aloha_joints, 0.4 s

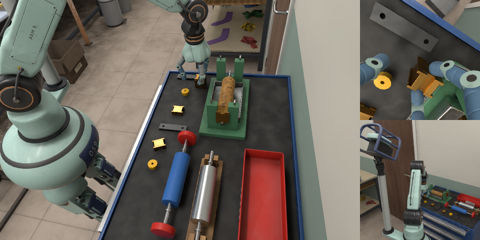R joints -22 32 94 -2 50 32, 495 199 1002, 0 1 -100, 99 -16 0, 50, tips 0 -52 147, 22 9 148, -22 8 148. Torso joints 318. Base. Camera 542 -523 1572, -13 67 -74, 99 6 -12
[-0.380, 0.559, 1.644, -0.029, 0.865, 0.554, 0.35, 0.000, -0.052, 0.147, 0.022, 0.009, 0.148, -0.022, 0.008, 0.148, 0.318, 0.000, 0.000, 0.000]

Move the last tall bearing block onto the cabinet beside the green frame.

[-0.358, 0.483, 1.601, -0.024, 0.983, 0.527, 0.65, 0.000, -0.058, 0.147, 0.045, 0.025, 0.147, -0.045, 0.025, 0.146, 0.319, 0.000, 0.000, 0.000]
